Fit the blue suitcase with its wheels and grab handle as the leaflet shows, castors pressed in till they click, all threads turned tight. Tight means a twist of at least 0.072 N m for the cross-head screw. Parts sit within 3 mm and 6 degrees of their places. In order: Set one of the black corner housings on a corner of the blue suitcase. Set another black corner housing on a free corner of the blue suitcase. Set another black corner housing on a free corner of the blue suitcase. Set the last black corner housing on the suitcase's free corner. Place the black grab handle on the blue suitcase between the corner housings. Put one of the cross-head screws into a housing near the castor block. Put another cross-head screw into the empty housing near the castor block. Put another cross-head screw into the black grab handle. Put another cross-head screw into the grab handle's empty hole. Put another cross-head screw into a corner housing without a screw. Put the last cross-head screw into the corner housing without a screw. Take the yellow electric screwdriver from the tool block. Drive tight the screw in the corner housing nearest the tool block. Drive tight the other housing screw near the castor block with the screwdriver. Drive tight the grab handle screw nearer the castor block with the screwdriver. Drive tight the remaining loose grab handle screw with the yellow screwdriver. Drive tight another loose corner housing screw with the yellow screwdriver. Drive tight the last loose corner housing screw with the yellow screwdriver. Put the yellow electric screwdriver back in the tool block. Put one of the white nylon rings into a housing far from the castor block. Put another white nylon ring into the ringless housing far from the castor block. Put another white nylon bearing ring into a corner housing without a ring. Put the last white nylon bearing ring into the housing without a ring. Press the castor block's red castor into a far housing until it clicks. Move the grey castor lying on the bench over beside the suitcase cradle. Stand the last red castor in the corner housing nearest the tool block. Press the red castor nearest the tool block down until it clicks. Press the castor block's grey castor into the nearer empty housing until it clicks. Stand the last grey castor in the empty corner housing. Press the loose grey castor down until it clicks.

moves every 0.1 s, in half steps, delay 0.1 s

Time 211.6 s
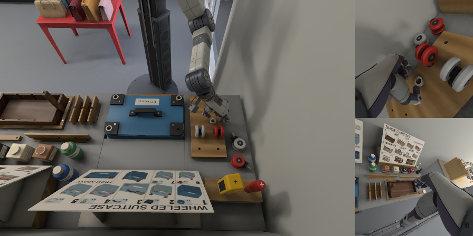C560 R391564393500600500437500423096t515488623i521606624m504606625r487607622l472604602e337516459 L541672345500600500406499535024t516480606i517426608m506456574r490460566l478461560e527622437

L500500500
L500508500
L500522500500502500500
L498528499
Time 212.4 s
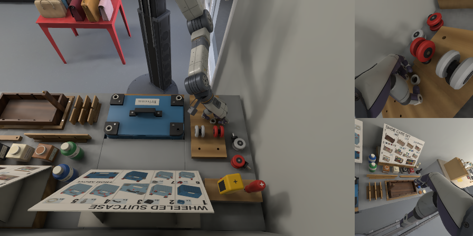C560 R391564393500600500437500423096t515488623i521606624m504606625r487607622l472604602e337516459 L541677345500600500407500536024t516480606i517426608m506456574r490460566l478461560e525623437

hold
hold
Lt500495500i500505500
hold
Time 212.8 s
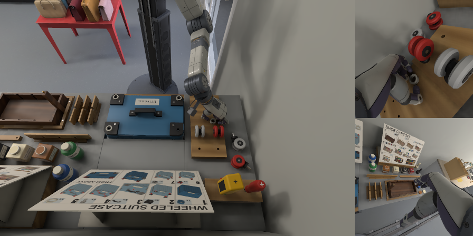C560 R391564393500600500437500423096t515488623i521606624m504606625r487607622l472604602e337516459 L541678345500600500407500536024t516480606i517426607m506456574r490460566l478461560e525623437

hold
Li501504501
Lt501498500i501504501
Li501504501
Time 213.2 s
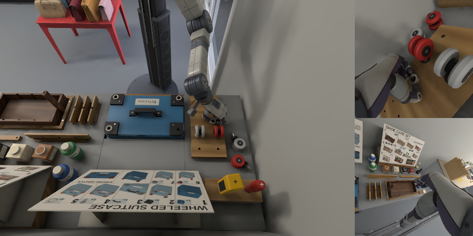C560 R391564393500600500437500423096t515488623i521606624m504606625r487607622l472604602e337516459 L541678345500600500407500536016t516475606i517432607m506456574r490460566l478461560e525623437

Lt501498500i500505500
Lt500497500i500505500
Lt500497500i500502500
Lt500499500i500501500
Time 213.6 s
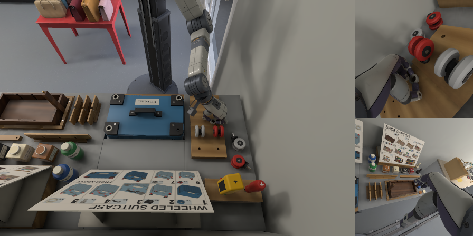C560 R391564393500600500437500423096t515488623i521606624m504606625r487607622l472604602e337516459 L541678345500600500407500536012t517473607i518435608m506456574r490460566l478461560e525623437

Lt500499499i500502499r500500499
Lt500497498i501505498m500500497r500500497l501500497
Lt500495498i501507498
Li501506498m500500497r500500497
Lt501495498i501507498m500500497r500500497l501500497
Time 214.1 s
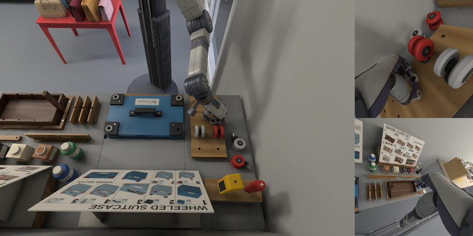C560 R391564393500600500437500423096t515488623i521606624m504606625r487607622l472604602e337516459 L541678345500600500407500536010t517471606i518436607m506456571r490460563l479461557e525623437

Lm500500497
Li501506498m500500497r500500497
Lt500495498i501507498m500500497r500500497l500500498
Lm500500497l500500498
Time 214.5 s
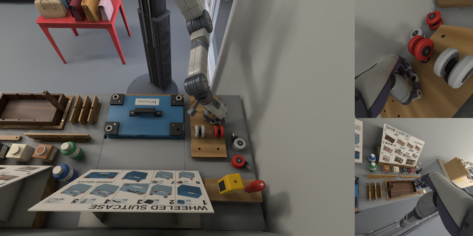C560 R391564393500600500437500423096t515488623i521606624m504606625r487607622l472604602e337516459 L541678345500600500407500536010t518471606i518436608m506456568r490460561l479461555e525623437

Lm500500497r500499498l500500498
L500494500i501507497m500500497r500499498l500499498
L500478500
L487456494500498500500t499496498i501506497m500499498r499499499
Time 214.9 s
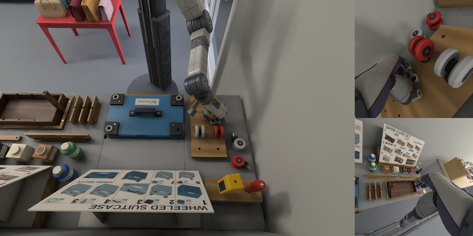C560 R391564393500600500437500423096t515488623i521606624m504606625r487607622l472604602e337516459 L541677345500600500407500536010t518471607i518436608m506456564r490460558l479460552e525623437

L460434486500496500500t499498498i501504498m500499499r499498499l500499499e499498478
L436418477500492500500t499499499m500499501r499498500l500499500e489502457
L420406472500490500500m500500502r500499501l500500501e480504442
L408416466500488500500t500498499i501505498
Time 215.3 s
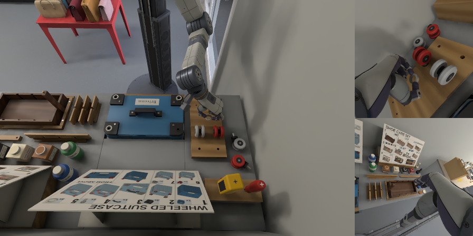C560 R391564393500600500437500423096t515488623i521606624m504606625r487607622l472604602e337516459 L534666342500600500406500533010t518471606i518436608m506455563r490458557l478459551e525623433

L394438462500488500500t500497499
L393484464502488501500t500496498i501506497m500500499r500499499l500499499
L403538466502488501500t500497498i501505498
L426574475502490501500t500496498i501506498
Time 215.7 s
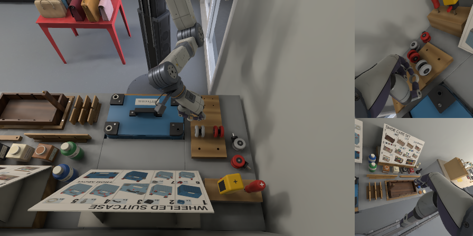C560 R391564393500600500437500423096t515488623i521606624m504606625r487607622l472604602e337516459 L513653335500600500403500525010t518471607i518436608m506455565r490458558l478459552e515625419

L454580485500492500500i501507497m500500499e459512488
L478560494t500495498r500500499
L492534498500498500500
Lt500496498
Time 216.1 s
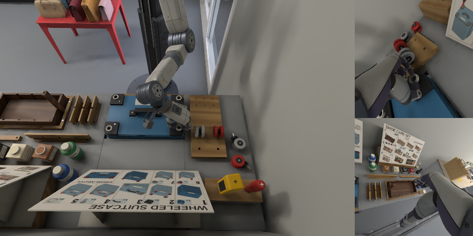C560 R391564393500600500437500423096t515488623i521606624m504606625r487607622l472604602e337516459 L502668332500600501402500519010t518471606i518436608m506455563r490457556l478458551e505628415

Lt499498499i500505498
L500500500t499499499i500504498m500500501r500500501l501500501
Lm500500502r500501502l501501502
Lm500500503
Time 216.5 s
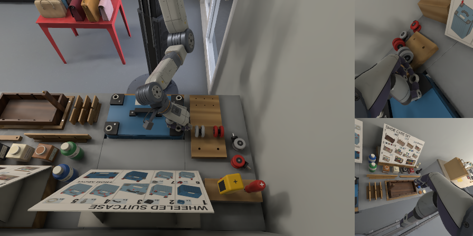C560 R391564393500600500437500423096t515488623i521606624m504606625r487607622l472604602e337516459 L502669332500600501402500519010t517471607i518436608m506455564r490457557l478458552e504628415

Lr500501502
L497506501498500499500
L496510500
L497512503498500499500
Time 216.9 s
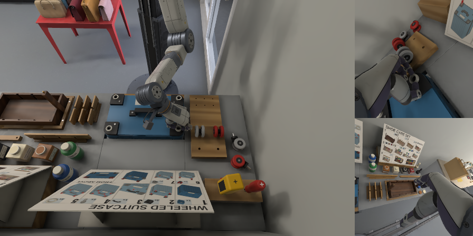C560 R391564393500600500437500423096t515488623i521606624m504606625r487607622l472604602e337516459 L502670332500600500402500519010t517471606i518436608m506455566r490459559l479459553e504628415

L501510503
L504510502
L503508499
hold
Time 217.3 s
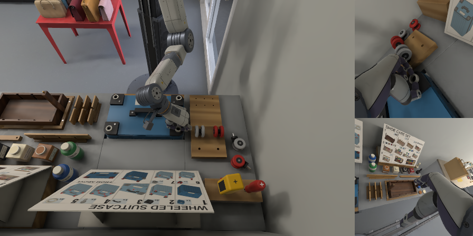C560 R391564393500600500437500423096t515488623i521606624m504606625r487607622l472604602e337516459 L502672332501600499402501519011t517471606i518436608m506455566r490459559l479459553e504629416

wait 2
Li500502499
Lt500500501i500501500
Lt500502500i500498500
Lt500505500i500496500
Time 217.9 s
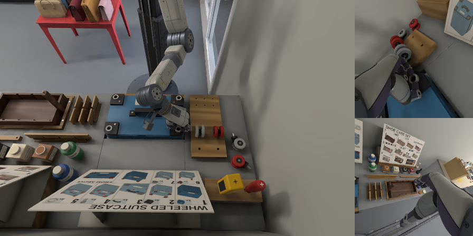C560 R391564393500600500437500423096t515488623i521606624m504606625r487607622l472604602e337516459 L502672332501600499402501519011t517471607i518436608m506455566r490459559l479459553e504629416

Lt499509500i499491499m500500502r500500502l500500501
Li499492499m500501505r500502503l500500503
Lt499504500i499495500m500501505r500502503
Lm500501505r500502503l500500503
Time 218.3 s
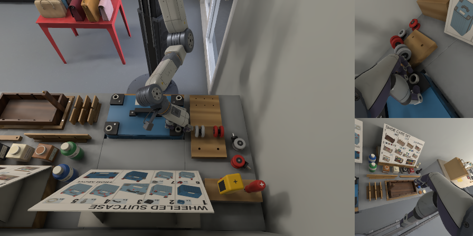C560 R391564393500600500437500423096t515488623i521606624m504606625r487607622l472604602e337516459 L502672332501600499402501519023t517479607i517428607m506456568r490459561l478459554e504629416

Lt500499499m500500504r500500502
Lr500500502l500500502
Lr500500502
Lr500500502
Lr500499502l501501502
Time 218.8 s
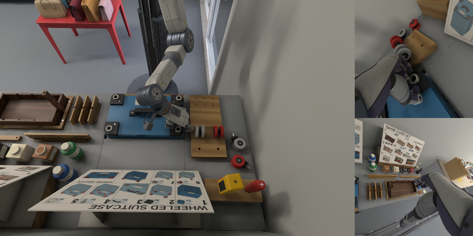C560 R391564393500600500437500423096t515488623i521606624m504606625r487607622l472604602e337516459 L502672332501600499402501519023t516480606i516427608m506456574r490461565l478459558e504629416

hold
L500488500l500501501
L500472500l500501500
L504450500
L512432499
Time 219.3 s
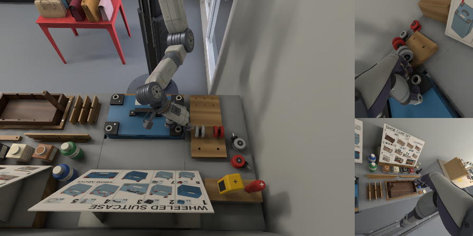C560 R391564393500600500437500423096t515488623i521606624m504606625r487607622l472604602e337516459 L502669332501600499402501519023t516480606i516427608m506456574r490460566l479461560e504629416

L530424496
L547428493
L554444492e537480486
L547464493e533482491
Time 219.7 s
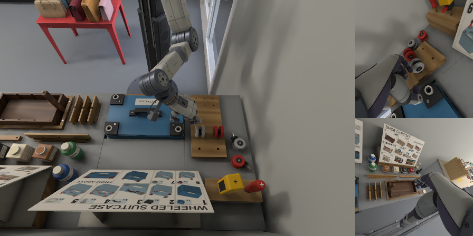C560 R391564393500600500437500423096t515488623i521606624m504606625r487607622l472604602e337516459 L509654331501600499402501519023t516480606i516427608m506456574r490460566l479461559e509626414

L530482496
L512494499
hold
hold
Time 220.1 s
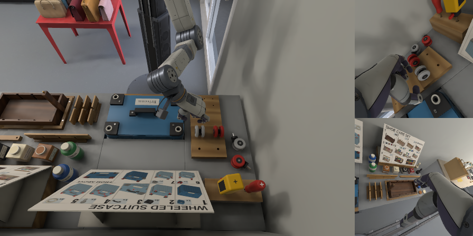C560 R391564393500600500437500423096t515488623i521606624m504606625r487607622l472604602e337516459 L514650330501600499402501519023t516480606i516427608m506456574r490460566l479461559e513624413

hold
Lt500500501i500499502m500500501
Lt501505508i500492510m499499511
Lt502515516i501480516m498487533
Lt500526516i505473514m499459547
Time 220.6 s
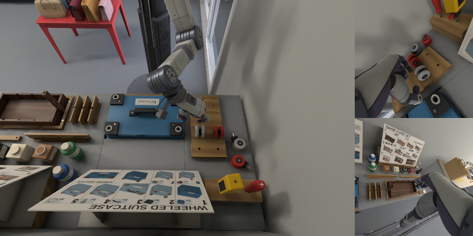C560 R391564393500600500437500423096t515488623i521606624m504606625r487607622l472604602e337516459 L514650330501600499402501519025t517480608i516424611m506457577r490460566l479461559e513624412

Lt499526509i507478506m500446539
Lm502450519
Lt498508499i503496499m502471503
Lt499504500
